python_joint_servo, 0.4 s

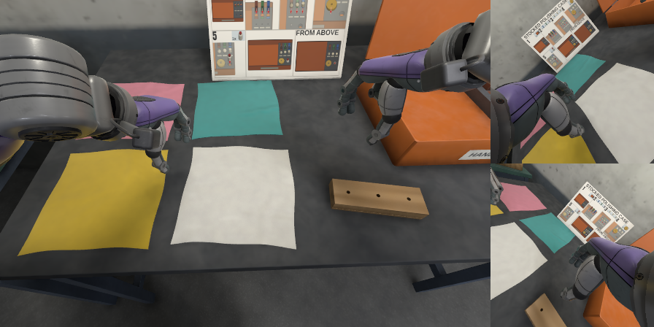R joints 133 71 -96 135 70 -67 52, 448 -189 180, 0 0 -100, 96 29 0, 57, tips 15 11 124, 23 83 125, 7 83 125, -10 40 66. L joints 106 60 -79 140 52 -79 67, 430 129 126, 0 0 -100, -97 25 0, 57, tips 14 -11 125, 24 -83 126, 7 -83 125, -10 -40 66. Torso joints 393. Base. Head 0 54. Camera 171 0 443, 59 0 -81, 0 -100 0
right.servo_j([2.322, 1.236, -1.682, 2.350, 1.214, -1.175, 0.911])
right.gripper.move(0.057)
right.move_thumb(0.015, 0.011, 0.124)
right.move_index(0.023, 0.083, 0.125)
right.move_middle(0.007, 0.083, 0.125)
right.move_ring(-0.010, 0.040, 0.066)
left.servo_j([1.854, 1.039, -1.379, 2.443, 0.904, -1.386, 1.168])
left.gripper.move(0.057)
left.move_thumb(0.014, -0.011, 0.125)
left.move_index(0.024, -0.083, 0.126)
left.move_middle(0.007, -0.083, 0.125)
left.move_ring(-0.010, -0.040, 0.066)
torso.move(0.393)
base.move(0.000, 0.000, 0.000)
head.move(0.000, 0.943)

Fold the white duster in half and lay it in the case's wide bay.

right.servo_j([2.247, 1.021, -1.752, 2.455, 0.968, -1.281, 1.337])
right.move_middle(0.007, 0.083, 0.126)
right.move_ring(-0.010, 0.040, 0.067)
left.servo_j([1.793, 0.994, -1.461, 2.447, 0.758, -1.393, 1.267])
left.move_ring(-0.010, -0.041, 0.065)
torso.move(0.392)
head.move(-0.001, 0.942)
